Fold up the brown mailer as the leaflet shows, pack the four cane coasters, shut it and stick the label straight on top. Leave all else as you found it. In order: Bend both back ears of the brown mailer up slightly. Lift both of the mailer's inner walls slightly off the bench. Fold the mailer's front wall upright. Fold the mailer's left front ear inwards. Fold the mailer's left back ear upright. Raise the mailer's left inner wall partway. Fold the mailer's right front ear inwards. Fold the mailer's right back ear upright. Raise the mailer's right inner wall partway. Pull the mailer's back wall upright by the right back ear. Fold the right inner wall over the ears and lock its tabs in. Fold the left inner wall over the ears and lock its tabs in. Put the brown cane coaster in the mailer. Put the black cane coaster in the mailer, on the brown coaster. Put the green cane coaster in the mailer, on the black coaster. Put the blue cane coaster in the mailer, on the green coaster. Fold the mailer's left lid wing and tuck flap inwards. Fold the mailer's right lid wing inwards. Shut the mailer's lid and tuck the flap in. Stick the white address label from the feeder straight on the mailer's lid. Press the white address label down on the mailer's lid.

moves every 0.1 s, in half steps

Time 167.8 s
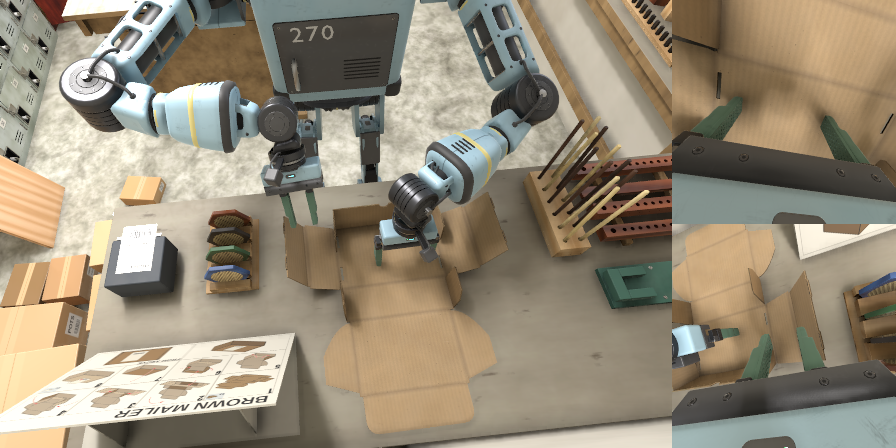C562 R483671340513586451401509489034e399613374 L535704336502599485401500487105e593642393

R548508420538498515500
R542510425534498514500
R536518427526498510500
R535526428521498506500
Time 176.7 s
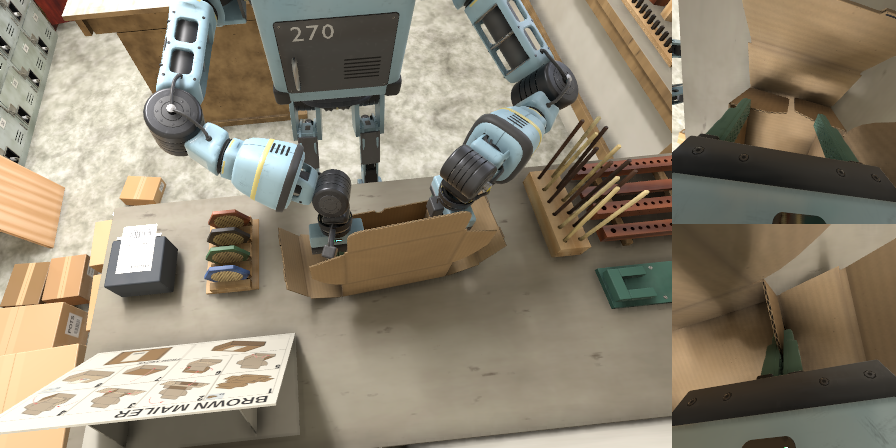C562 R499701328505593464401501487003e426626369 L554687348499600504522504402085e605644402

hold
L505532491
hold
R494514499
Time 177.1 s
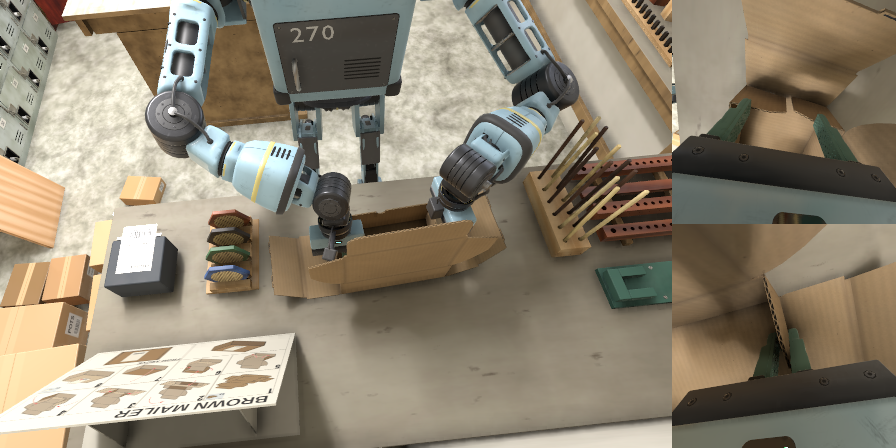C562 R499703328505594466401501487015e427627369 L554687347499600500522501402084e606644402

R493472501
R491422502 L505532496499498498511
R493386501
R482390507 L503536500
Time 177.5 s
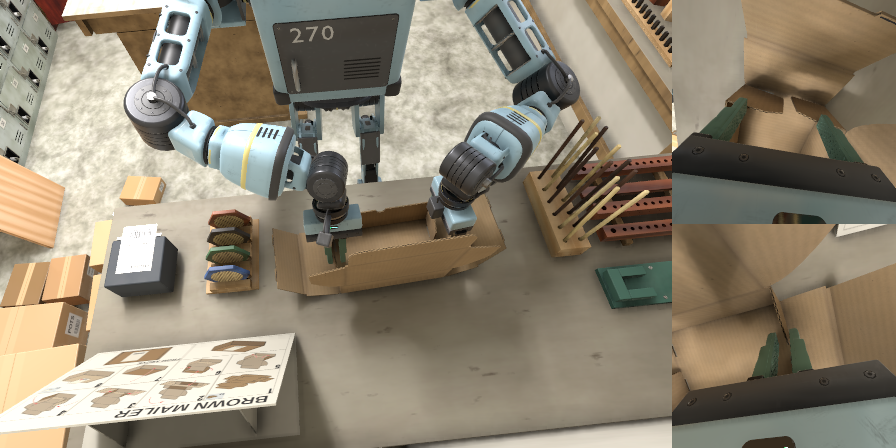C562 R497686330505594466401500487016e422619368 L554686346500600498522498402094e606644402

R449410513500496500500
R414430515497492500500
R387462506485492504500
R376488490475490510500
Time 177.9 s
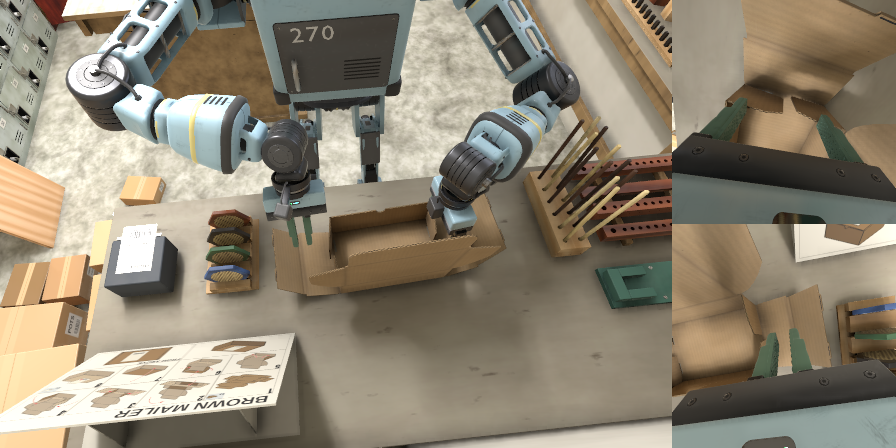C562 R477672332505591458402497482016e404609372 L554686346500600498522498402094e606644402

R373508479470490514500
R383514476470492514500
R428512484480494511500
R477508490493498503500
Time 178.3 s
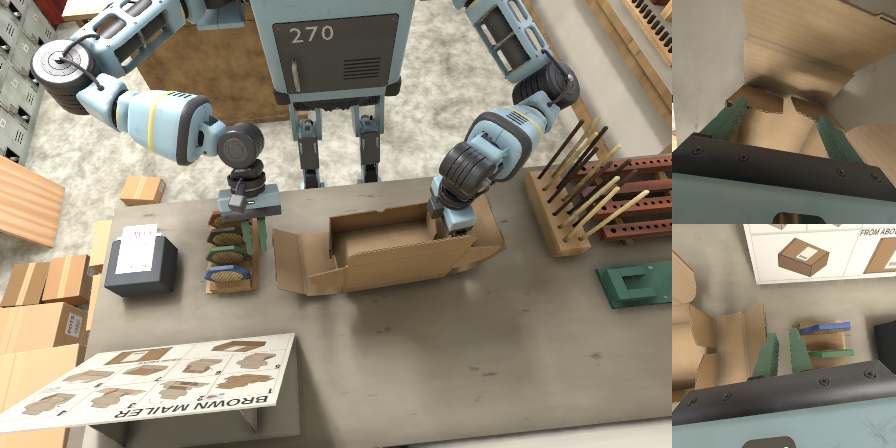C562 R457674328501582443404486478016e385610382 L554686346500600498522498402094e606644402

R501504494
hold
hold
hold
R496538508501506502500 L503536503504500499495
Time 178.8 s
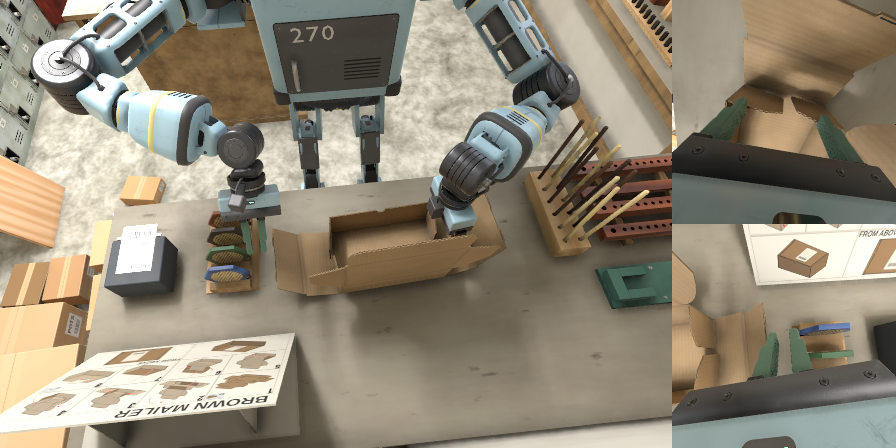C562 R457674328501582443403486478016e385610382 L554686346500600498522498402094e606644402

R491570520501510502500 L502536506
R493584516e507538499
R504574505499502498500e512532496 L502534506
R531548500501502494500
